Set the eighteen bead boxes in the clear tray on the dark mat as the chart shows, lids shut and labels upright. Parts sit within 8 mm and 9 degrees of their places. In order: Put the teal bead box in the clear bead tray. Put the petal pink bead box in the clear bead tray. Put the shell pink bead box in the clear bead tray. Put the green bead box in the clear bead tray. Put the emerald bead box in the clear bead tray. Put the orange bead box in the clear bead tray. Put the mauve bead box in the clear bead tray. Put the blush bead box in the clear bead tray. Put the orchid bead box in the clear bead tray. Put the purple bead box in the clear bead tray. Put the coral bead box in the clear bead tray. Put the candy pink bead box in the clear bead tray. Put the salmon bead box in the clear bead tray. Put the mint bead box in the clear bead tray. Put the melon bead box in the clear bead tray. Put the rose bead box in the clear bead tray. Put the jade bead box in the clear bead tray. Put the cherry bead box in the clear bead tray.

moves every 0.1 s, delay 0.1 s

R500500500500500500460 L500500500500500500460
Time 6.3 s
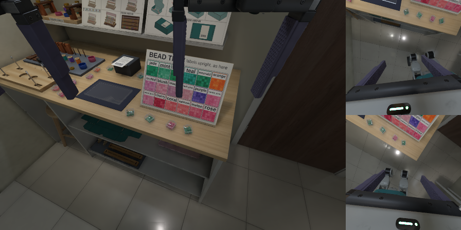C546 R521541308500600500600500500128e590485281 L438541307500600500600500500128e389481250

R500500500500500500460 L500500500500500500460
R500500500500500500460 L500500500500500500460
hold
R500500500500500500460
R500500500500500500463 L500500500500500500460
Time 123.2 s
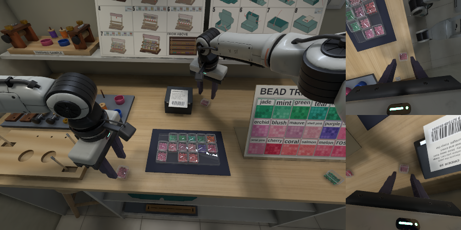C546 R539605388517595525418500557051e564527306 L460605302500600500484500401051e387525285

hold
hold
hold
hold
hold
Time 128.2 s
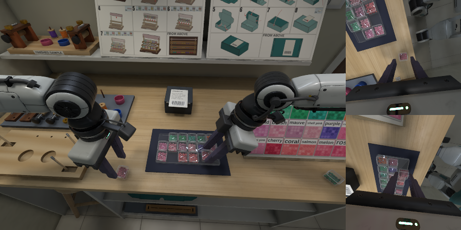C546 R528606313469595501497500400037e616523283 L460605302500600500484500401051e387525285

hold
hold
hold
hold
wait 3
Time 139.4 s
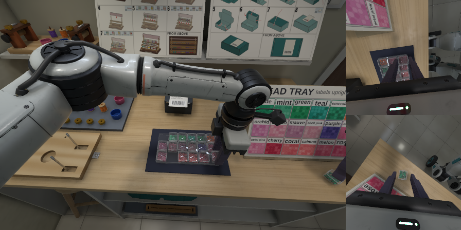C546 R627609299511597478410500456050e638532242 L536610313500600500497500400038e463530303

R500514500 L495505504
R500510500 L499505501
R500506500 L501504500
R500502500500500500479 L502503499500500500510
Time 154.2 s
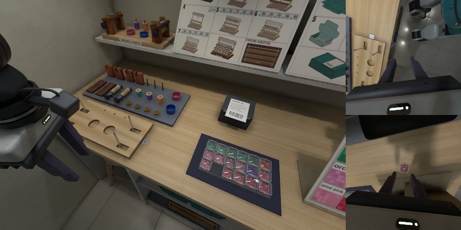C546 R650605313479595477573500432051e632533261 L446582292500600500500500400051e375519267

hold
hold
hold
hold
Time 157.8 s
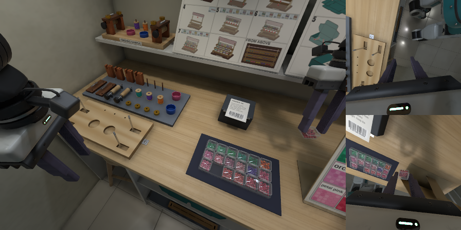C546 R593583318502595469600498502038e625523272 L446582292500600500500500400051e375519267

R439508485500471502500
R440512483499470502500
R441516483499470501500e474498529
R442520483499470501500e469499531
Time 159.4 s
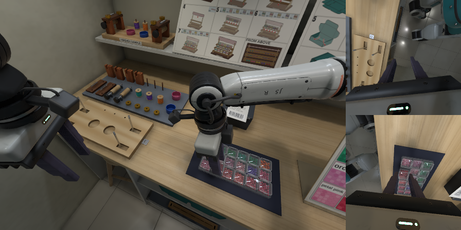C546 R536606304528595488540500592038e589528301 L446581292500600500500500400051e375519267

R500503501
R500504500
R500504500
R500506500
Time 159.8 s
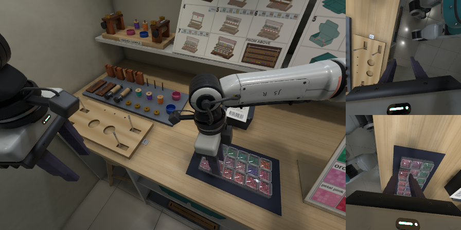C546 R535608304528595488540500592038e589529301 L446581292500600500500500400051e375519267

R500507500
R501505500
hold
R500500500
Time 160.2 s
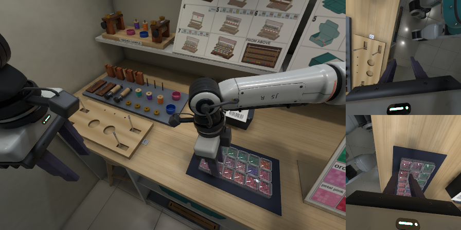C546 R536610304528595488540500592038e589530301 L446581292500600500500500400051e375519267

hold
hold
R501500502
R502500504
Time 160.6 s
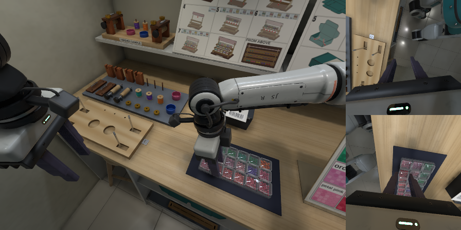C546 R536610305528595488540500592038e589530302 L446581292500600500500500400051e375519267

R502502503
R500504501
R499504500
R499502499499500500510
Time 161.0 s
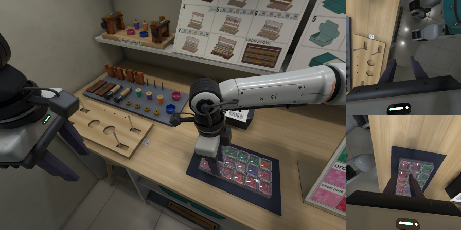C546 R536611305529595488540500592038e589531302 L446581292500600500500500400051e375519267

R500501499499500500505
hold
hold
hold
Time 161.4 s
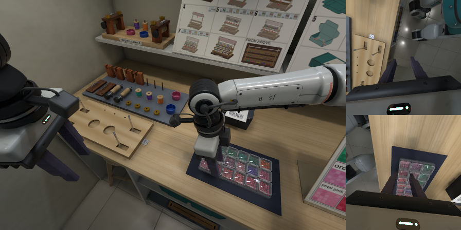C546 R536611305529595487540500592043e589531302 L446581292500600500500500400051e375519267

hold
hold
hold
hold
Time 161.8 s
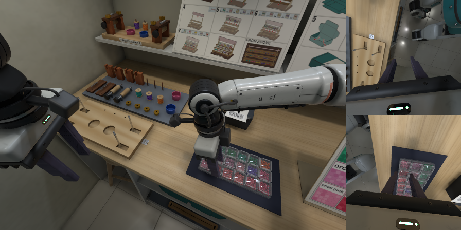C546 R536611305529595487540500592043e589531302 L446581292500600500500500400051e375519267

hold
hold
hold
hold
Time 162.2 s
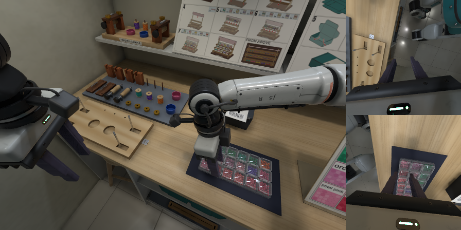C546 R536611305529595487540500592043e589531302 L446581292500600500500500400051e375519267

hold
hold
hold
hold
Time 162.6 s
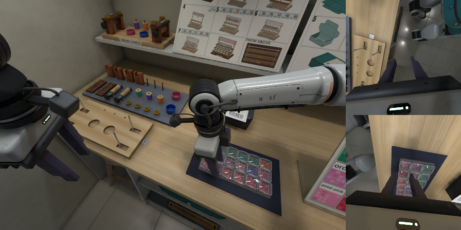C546 R536611305529595487540500592043e589531302 L446581292500600500500500400051e375519267

hold
hold
hold
R502493497
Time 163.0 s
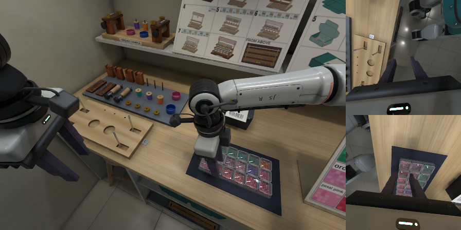C546 R536611305529595487540500592043e589531302 L446581292500600500500500400051e375519267

R506484493
R514472485
R522463477500500500517
R526460473
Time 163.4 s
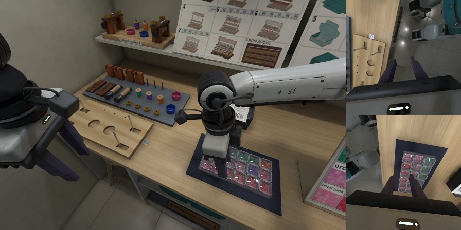C546 R543598297528595488540500592043e597525298 L446582292500600500500500400051e375519267

R527462474e528478479
R520471481
R512481488
R505491494
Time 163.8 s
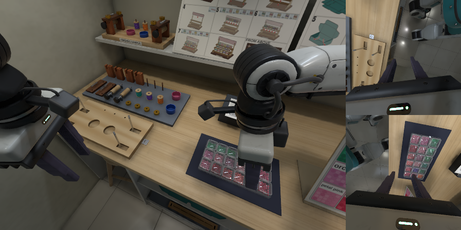C546 R551587290528595488540500592060e606518290 L446582292500600500500500400051e375519267

hold
hold
hold
hold
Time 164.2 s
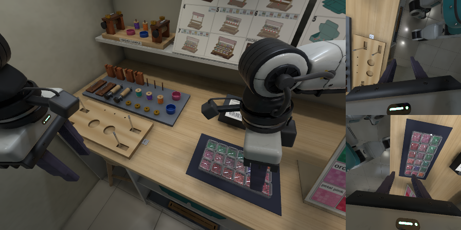C546 R551587290528595487540500592060e606518290 L446582292500600500500500400051e375519267

hold
hold
hold
hold
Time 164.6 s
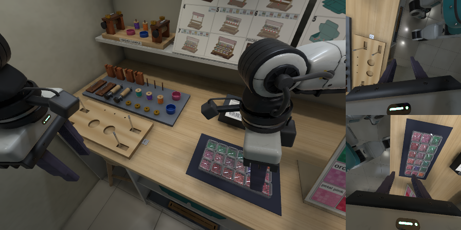C546 R551587290529595487540500592060e606518290 L446582292500600500500500400051e375519267

hold
hold
hold
hold
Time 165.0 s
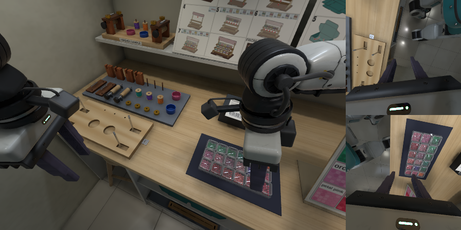C546 R551587290529595487540500592060e606518290 L446582292500600500500500400051e375519267

hold
hold
hold
hold
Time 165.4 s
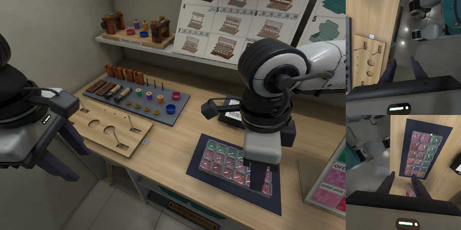C546 R551587290529595487540500592060e606518290 L446582292500600500500500400051e375519267

hold
hold
hold
hold
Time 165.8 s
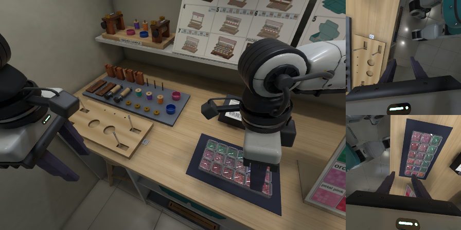C546 R551587290529595487540500592060e606518290 L446582292500600500500500400051e375519267

hold
hold
hold
hold
